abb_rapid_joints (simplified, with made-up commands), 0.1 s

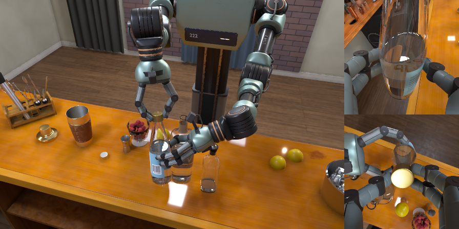R joints 81 -15 40 3 -104 83, 723 -45 374, 25 17 -95, 40 -92 -6, 22, tips 0 -20 145, 12 20 146, -12 18 146. L joints 56 -6 45 55 -71 4, 754 -21 260, 35 -84 -41, -92 -25 -29, 51, tips 0 35 145, 12 -34 146, -12 -33 146. Torso joints 933. Camera 1269 147 815, -76 -21 -61, -27 96 1
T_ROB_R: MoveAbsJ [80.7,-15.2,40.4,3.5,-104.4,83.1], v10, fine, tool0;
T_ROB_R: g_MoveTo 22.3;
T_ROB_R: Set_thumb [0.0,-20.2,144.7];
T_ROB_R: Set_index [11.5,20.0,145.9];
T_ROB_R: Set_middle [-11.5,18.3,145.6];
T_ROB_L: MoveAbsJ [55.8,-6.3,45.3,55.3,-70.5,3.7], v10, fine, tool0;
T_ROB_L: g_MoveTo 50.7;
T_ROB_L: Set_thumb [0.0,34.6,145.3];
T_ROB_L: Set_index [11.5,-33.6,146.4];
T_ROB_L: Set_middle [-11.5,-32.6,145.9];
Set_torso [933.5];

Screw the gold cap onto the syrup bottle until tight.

T_ROB_R: MoveAbsJ [80.8,-15.4,40.3,3.3,-104.5,105.3], v20, fine, tool0;
T_ROB_R: g_MoveTo 7.6;
T_ROB_R: Set_thumb [0.0,1.2,134.8];
T_ROB_R: Set_index [11.5,2.8,139.8];
T_ROB_R: Set_middle [-11.5,1.9,140.1];
T_ROB_L: MoveAbsJ [55.6,-6.3,45.7,55.3,-70.6,4.0], v30, fine, tool0;
T_ROB_L: g_MoveTo 35.9;
T_ROB_L: Set_thumb [0.0,9.5,138.2];
T_ROB_L: Set_index [11.5,-11.9,140.6];
T_ROB_L: Set_middle [-11.5,-13.7,141.7];
